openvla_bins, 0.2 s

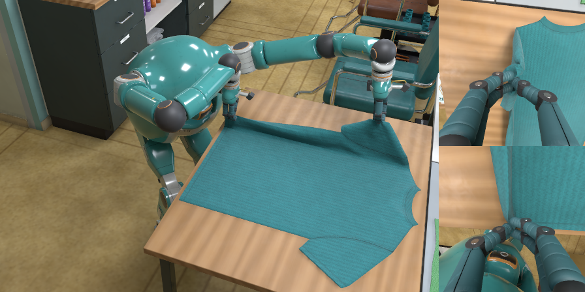R 47 -112 1735, 6 65 75, -34 72 -60, 0, tips 0 -8 145, 12 4 146, -12 4 146. L 516 -90 1558, 13 81 57, -34 58 -74, 0, tips 0 7 146, 12 -4 147, -12 -5 147. Base. Camera 1211, 1 -77 -64

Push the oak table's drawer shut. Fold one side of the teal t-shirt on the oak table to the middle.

127 129 126 130 128 128 0 128 128 128 128 128 128 128 128 128 125 131 122 127 129 127 1 128 128 128 128 128 128 128 128 128 128 128 128
